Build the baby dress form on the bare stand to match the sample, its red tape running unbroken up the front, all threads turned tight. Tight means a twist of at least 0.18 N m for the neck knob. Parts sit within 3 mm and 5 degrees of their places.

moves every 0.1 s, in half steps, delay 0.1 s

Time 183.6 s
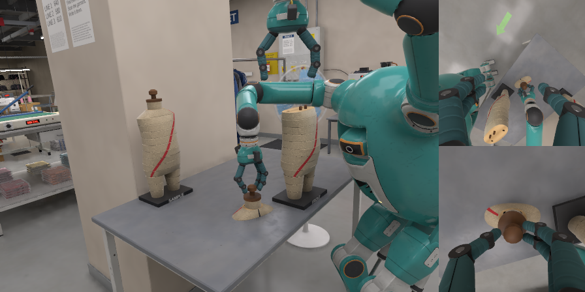C515 R519598479501600500585499552035t500473645i512526646m488525646e532525551 L536505422500600500401500516089t500554646i512448647m488447647e580482372

hold
hold
Rt500504500i500495500m500495500
hold
Rt500504500
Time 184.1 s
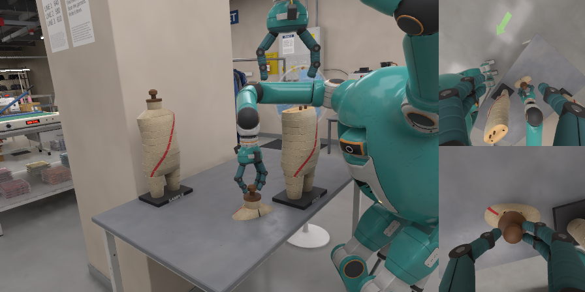C515 R519598479501600500585499553031t500475645i512524646m488523647e532525551 L536505422500600500401500516089t500554646i512448647m488447647e580482372

Rt500504500i500495500m500501500
Rt500504500i500495500m500501500
Rt500499500
Rt500503499i500498499m500496499
Rt500509497i500493498m500492498
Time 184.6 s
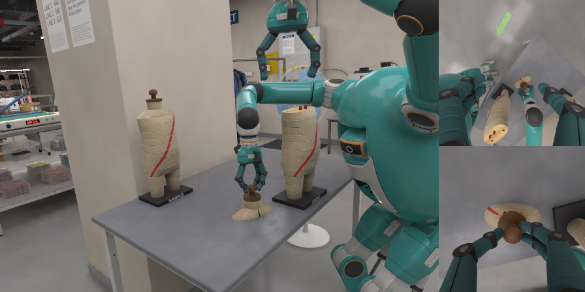C515 R519598479501600500585499553026t500478646i512520647m488523647e532525551 L536505422500600500401500516089t500554646i512448647m488447647e580482372

Rt500515495i500490497m500488497
Ri500490496m500490497
R500500500500524500500t500511496i500492497
R499504502500570500500e501492503
R499504502500604500500
R501506503500614500500t500511496i500491497
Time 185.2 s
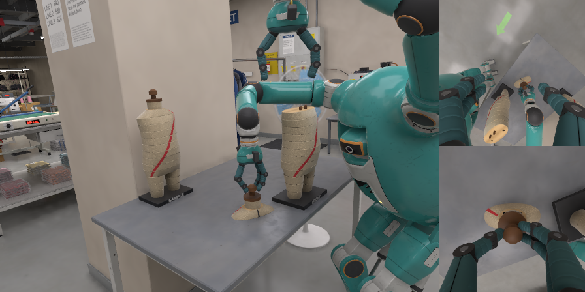C515 R519598479501600500591499541023t500479645i512519646m488521646e532524551 L536505422500600500401500516089t500554646i512448647m488447647e580482372

R501506503500616500500t500513496i500490497m500489497e501498503
R501506503500616500500t500515495i500489497m500488497
R501506503500616500500t500515494i500488496m500487496e501492498
R501506503500616500500
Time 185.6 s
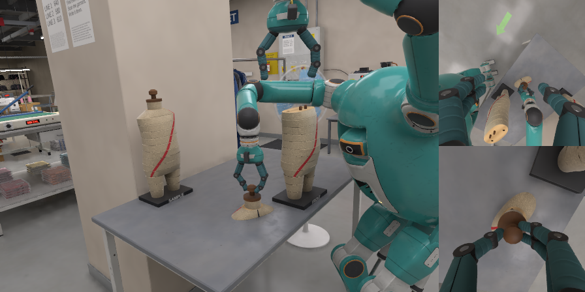C515 R519598479500600500592500460023t500480645i512519646m488521646e532523551 L537505422500600500401500516089t500554646i512448647m488447647e580482372

R501506503500616500500
R502506501500616500500
R502506501500616500500e500492496
R502506501500616500500
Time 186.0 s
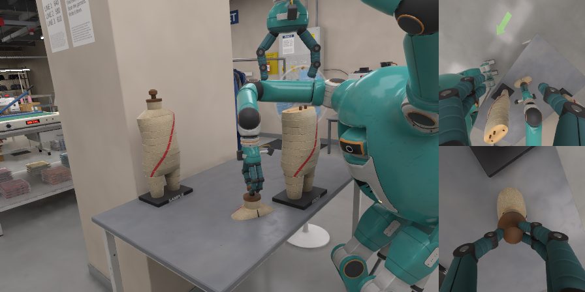C515 R520598479500600500520500402023t500480645i512519646m488521646e532523551 L537505422500600500401500516089t500554646i512448647m488447647e580482372

R500506500500616500500
R499506502501616498500e499500497
R499506502501616498500
R500506500500616500500e500496500
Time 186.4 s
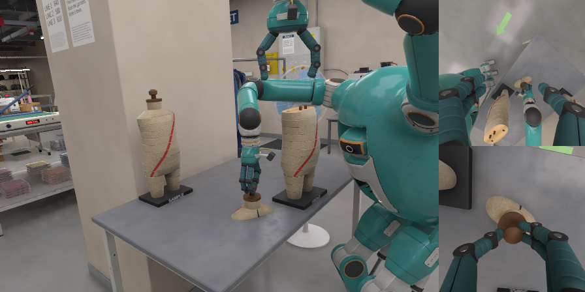C515 R520598479500600500440500420023t500480645i512519646m488521646e532521550 L537505422500600500401500516089t500554646i512448647m488447647e580482372

R502506501500616500500
R502506501500616500500e501492498
R500506500500616500500
R500506500498616499500e501492498
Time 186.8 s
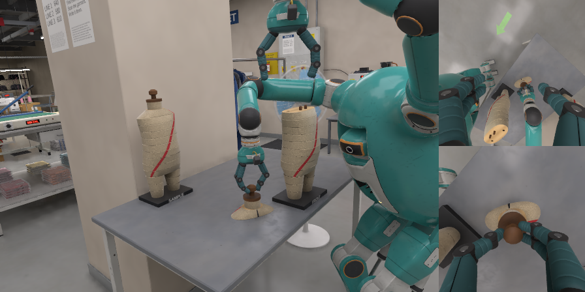C515 R520598479500600500400500493023t500480645i512519646m488521646e532520550 L537505422500600500401500516089t500554646i512448647m488447647e580482372

R500506500498616499500
R500506500501616498500
R500506500501616498500e499496493
R502506501500616500500
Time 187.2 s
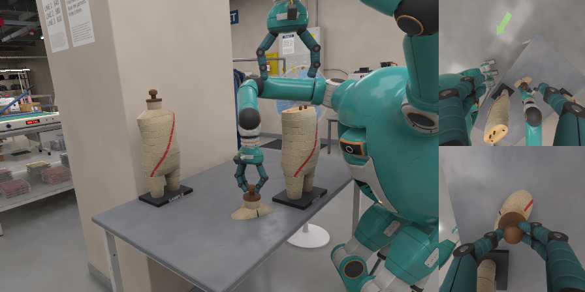C515 R519599479500600500422500562023t500480645i512519646m488521646e532519549 L537505422500600500401500516089t500554646i512448647m488447647e580482372

R502506501500590500500
R502506501498544499500
hold
R502506501500502500500
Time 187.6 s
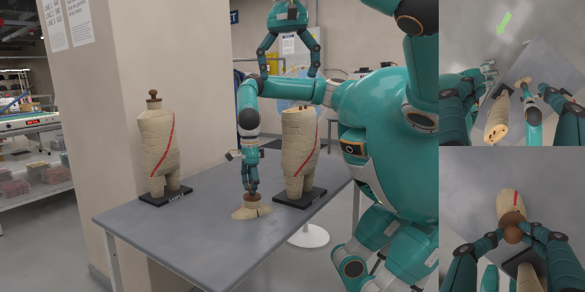C515 R519599479500600500483500599023t500480645i512519646m488521646e532518549 L537505422500600500401500516089t500554646i512448647m488447647e580482372

hold
hold
R500502500t500511496i500491497m500490497e501494498
R500500500500500500500t500504499i500497499m500497499
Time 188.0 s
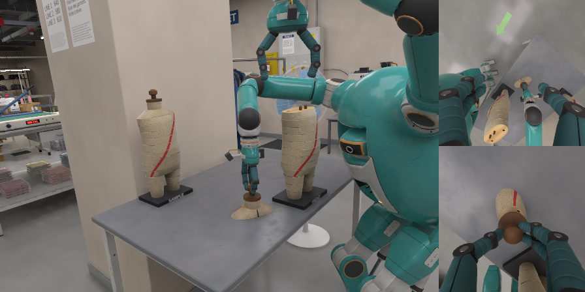C515 R519599479499600500484500599023t500480645i512519646m488521646e532517549 L537505422500600500401500516089t500554646i512448647m488447647e580482372

Rt500499500i500501500m500501500
Rt500498500i500502500m500502500
Rt500497500i500503500m500503500
R499502502500492500500t500497500i500503500m500503500
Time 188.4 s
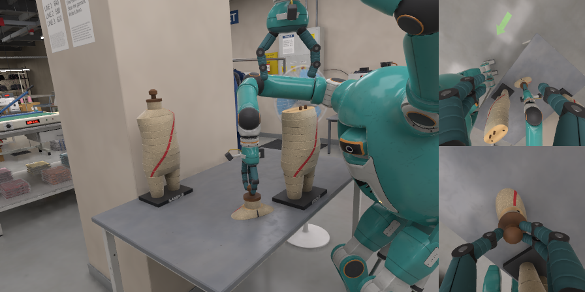C515 R519598479499600500484500599027t500478645i512521646m488523646e533517548 L536505422500600500401500516089t500554646i512448647m488447647e580482372

R501500503500452500500
R502498501501410498500i500503500m500501500
R502498501501390498500t500499500e500504504
R502498501500386500500t500499500
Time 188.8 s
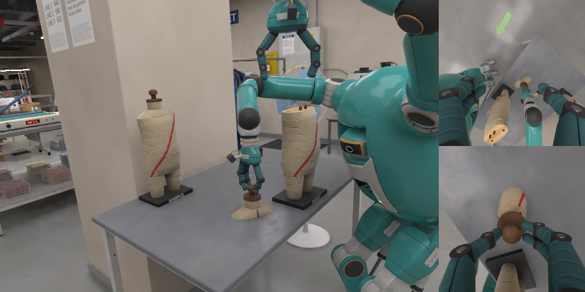C515 R519598479500600500444500583032t500475645i512524646m488525646e532518549 L537505422500600500401500516089t500554646i512448647m488447647e580482372

R502498501500384500500i500501500
R502500501500384500500t500499500e499508502
R499502502500384500500
R499500502500384500500
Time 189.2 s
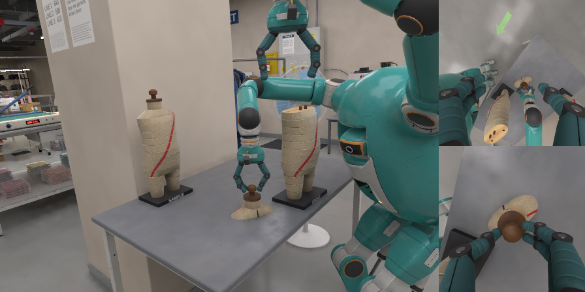C515 R520598479500600500401500512034t500474645i512525646m488525646e532519550 L536505422500600500401500516089t500554646i512448647m488447647e580482372

R499500502502384501500e499506497
R500500500502384501500
R500500500501386498500
R499502502501386498500e499506502
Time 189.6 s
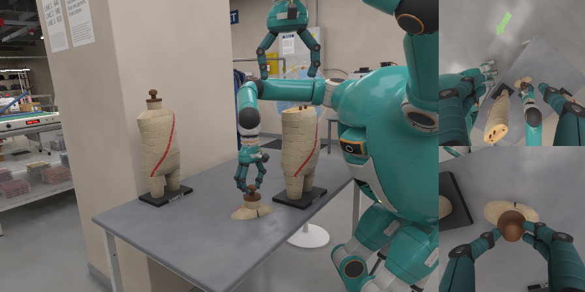C515 R520598479500600500426500433034t500474645i512525646m488525646e532520550 L537505422500600500401500516089t500554646i512448647m488447647e580481372

R497500501500384500500
R498500499500384500500
R500500500500384500500e499504497
R500500500500384500500
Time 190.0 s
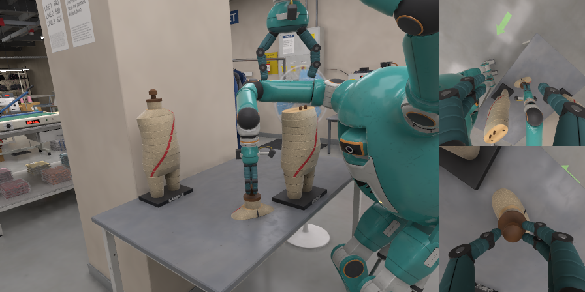C515 R519598479500600500501500400034t500474645i512525646m488525646e532522551 L537505422500600500401500516089t500554646i512448647m488447647e580482372

R498500499500384500500
R498500499500386500500e499504497
R500500500500386500500
R500500500500384500500
